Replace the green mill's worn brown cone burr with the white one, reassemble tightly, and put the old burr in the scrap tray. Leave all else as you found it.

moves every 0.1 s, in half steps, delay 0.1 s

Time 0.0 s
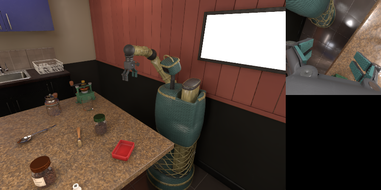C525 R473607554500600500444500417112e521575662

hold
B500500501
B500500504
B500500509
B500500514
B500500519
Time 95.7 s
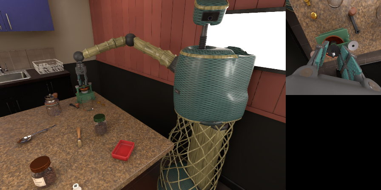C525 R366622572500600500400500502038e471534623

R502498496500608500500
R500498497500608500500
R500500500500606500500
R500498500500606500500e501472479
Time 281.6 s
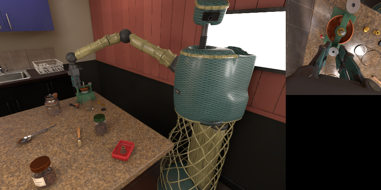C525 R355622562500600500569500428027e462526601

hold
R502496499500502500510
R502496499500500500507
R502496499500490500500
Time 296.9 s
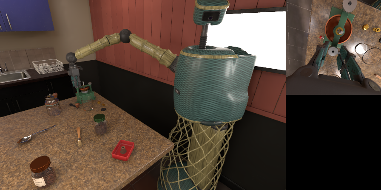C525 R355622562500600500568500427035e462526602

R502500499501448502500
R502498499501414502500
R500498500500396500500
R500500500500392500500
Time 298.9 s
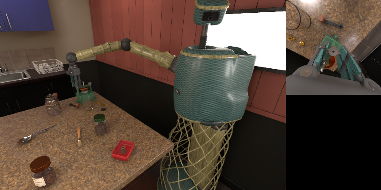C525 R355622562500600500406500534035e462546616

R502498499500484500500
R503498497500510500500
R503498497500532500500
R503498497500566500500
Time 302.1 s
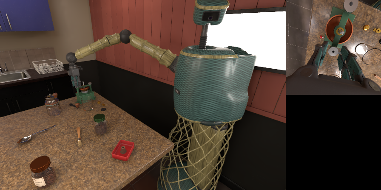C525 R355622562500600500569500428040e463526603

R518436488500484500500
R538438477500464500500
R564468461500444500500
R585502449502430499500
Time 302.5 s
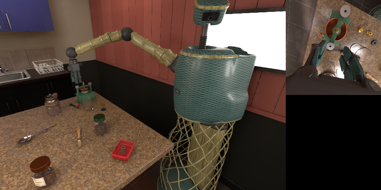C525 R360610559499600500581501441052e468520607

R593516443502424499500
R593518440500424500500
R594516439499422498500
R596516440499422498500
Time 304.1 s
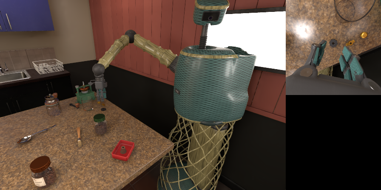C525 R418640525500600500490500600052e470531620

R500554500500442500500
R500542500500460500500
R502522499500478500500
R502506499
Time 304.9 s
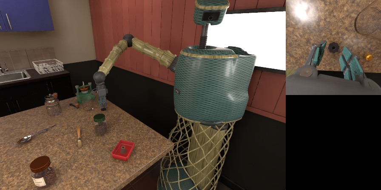C525 R418651525500600500452500588052e466537619

R500540497
R500530497
R502516499
R502504499498500501500
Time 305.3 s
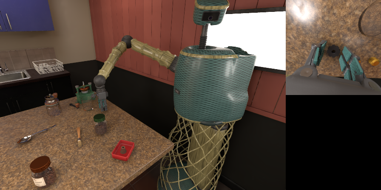C525 R418659525500600501452500588052e464540617

R502498499
R502498499500500500460
R502500499500500500460
R502500499500500500460
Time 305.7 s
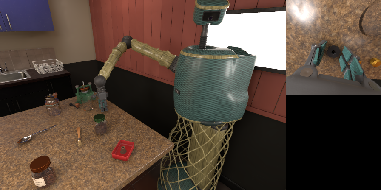C525 R418659525500600500452500588046e465540617

R502498499500500500464
hold
hold
hold
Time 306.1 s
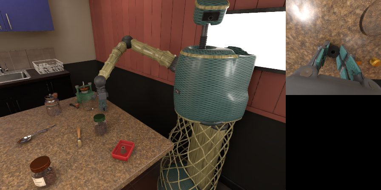C525 R418659525500600500452500588032e465540617

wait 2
R500480500
R502456499500498500500
R502430499500482500500
R502412499500462500500
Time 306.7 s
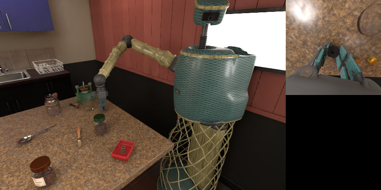C525 R418653525500600500450500587032e467536619

R502400499500442500500e526480525
R498396501502424499500e524484527
R491396508502416499500
R480402519500414500500
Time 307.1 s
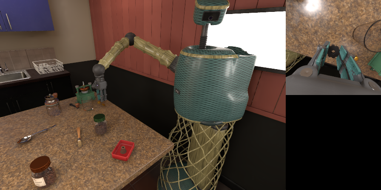C525 R417632525500600500416500554032e473532625

R462418533501416502500
R447438549501418502500
R436460560502418499500e506534526
R428476567502418499500e502540524
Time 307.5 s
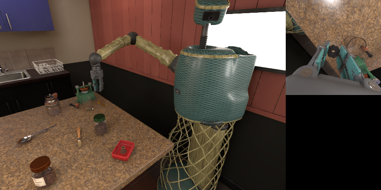C525 R408615533500600500400500495032e476535631

R425486569501418502500
R426486568501418502500
R431486567501420502500
R428486567501420502500
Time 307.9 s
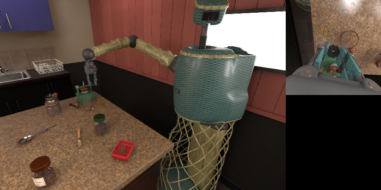C525 R392612548501600500421500439032e476541634

R427486565501418502500
R427490565501420502500
R431488564501420504500
R436490560501420504500
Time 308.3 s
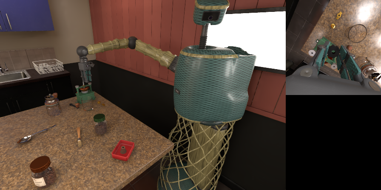C525 R376609563501600500469500405032e474544633

R445498550501426502500e484526490
R463516530501440502500e485532494
R480528516501458502500e490522498
R494516505501478502500
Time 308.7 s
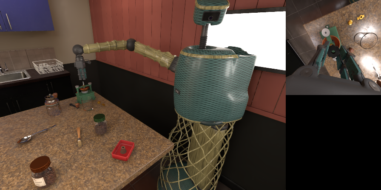C525 R366610572500600499518499402032e471549632

hold
hold
hold
hold
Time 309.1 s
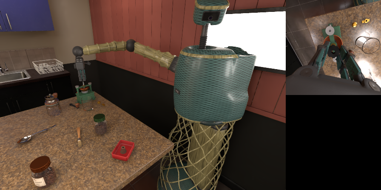C525 R366611572500600500524500403032e471549632

hold
R500502500
hold
hold
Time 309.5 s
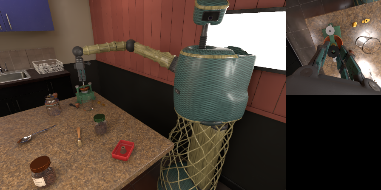C525 R366612573500600500524500403032e471549631

R500498497
hold
hold
R503506497
R503516497
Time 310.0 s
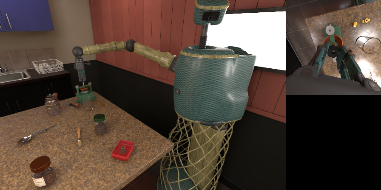C525 R365612572500600500524500403032e471549631

R502520499
R500520500
R500512497
R502506499
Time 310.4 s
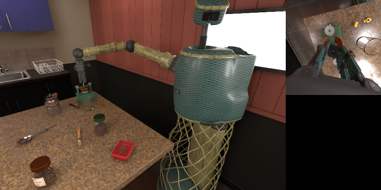C525 R366616572500600500524500403032e471550632

hold
R502500499
hold
hold
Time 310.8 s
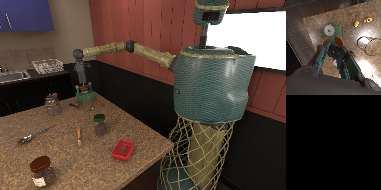C525 R366617572500600500524500403032e471551632

hold
R502496499
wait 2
R502498496
hold
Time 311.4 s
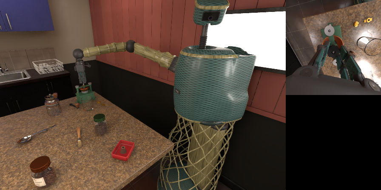C525 R366616572500600500524500403032e471550632

R502502499500496500500
R502510499500486500500
R502516499500480500500
R502516499
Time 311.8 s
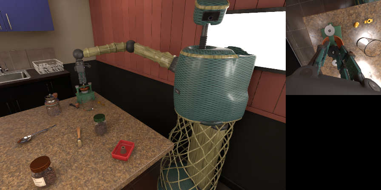C525 R366618572500600500530500405032e470551632

R502514499
R502512499
R502508499501516502500
R500502497500556500500
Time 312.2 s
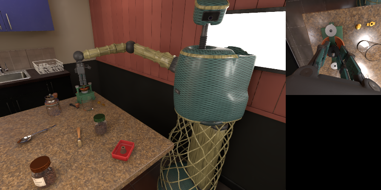C525 R366621572500600500532500405032e470552632

R500504497500588500500e501484494
R500504497500600500500e501460486
R502504499500604500500
R502502499500604500500
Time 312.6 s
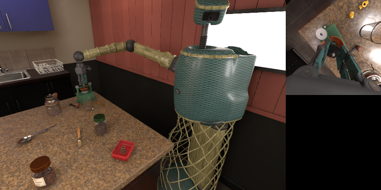C525 R366621572500600500470500405032e471546630

R502502499500602500500
R502502499500602500500
R502502499500602500500e501482492
R502502499500604500500
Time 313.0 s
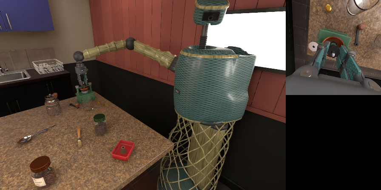C525 R366621572500600500412500452032e471543628

R502502499498606501500
R502502499498608501500
R502502499500608500500
R502502499498608501500
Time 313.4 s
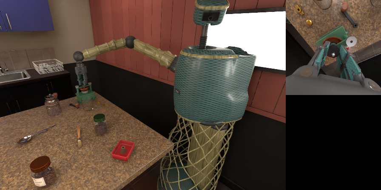C525 R366621572500600501404500528032e471539626

R502502499498608501500
R503502500500608500500
R502502499500608500500
R502502499500608500500
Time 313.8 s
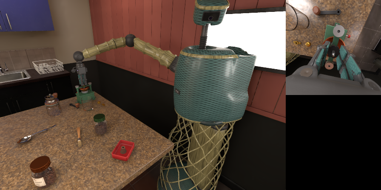C525 R366621572500600500453500588032e471535624

R502502499500608500500
R502502499500608500500
R502502499500606500500e502472483
R503502497498606501500
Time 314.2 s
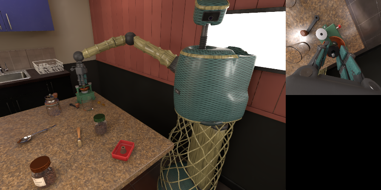C525 R366621572500600500531500595032e471530621

R503502497498608501500
R503502497498608501500
R503502497498606501500
R503502497498606501500
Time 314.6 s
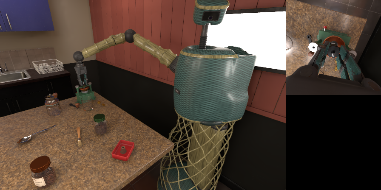C525 R366622572500600501590500544032e471525616

R502500496498610501500
R500500497498610501500e501466466
R500500497498610501500
R500498497500610500500
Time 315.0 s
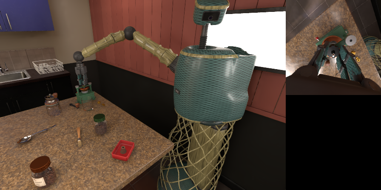C525 R366622572500600500594500465032e471518610

R500498497500576500500
hold
hold
R500498497500500500500
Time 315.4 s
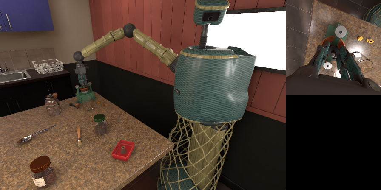C525 R366622572500600500570500428032e471515606

hold
R500498497500500500510
R500498497500500500506
R502496499
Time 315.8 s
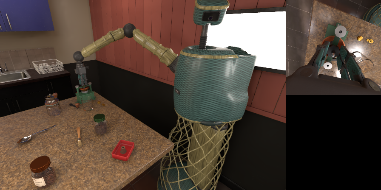C525 R366622572500600500569500428041e471515606

R503496500501470502500
R503498500501428502500
R502500499500402500500
R500500500500392500500
